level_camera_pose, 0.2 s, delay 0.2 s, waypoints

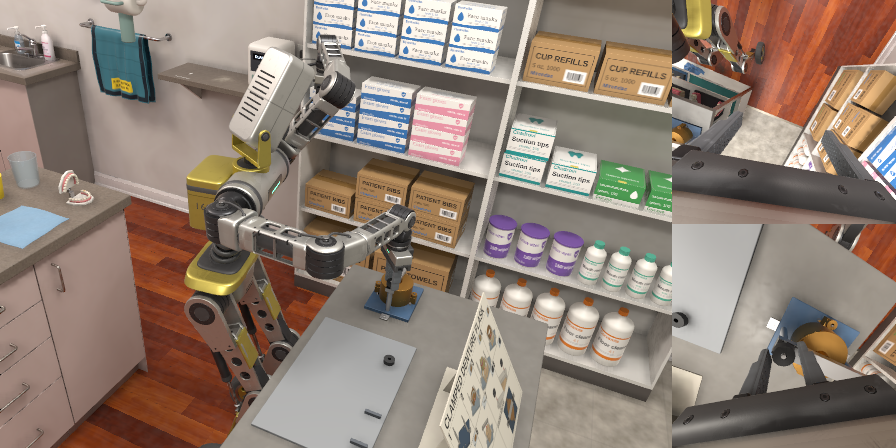R 222 937 1251, 0 100 0, -28 0 96, 37. L 2 650 1844, 0 100 0, 22 0 97, 110. Base. Camera 1052, 4 52 85, 100 -7 0
R556734563500600500472500596037 L501663711500600500522500597110 B500500500

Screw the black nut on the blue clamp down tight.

R555734563500600500482500598018
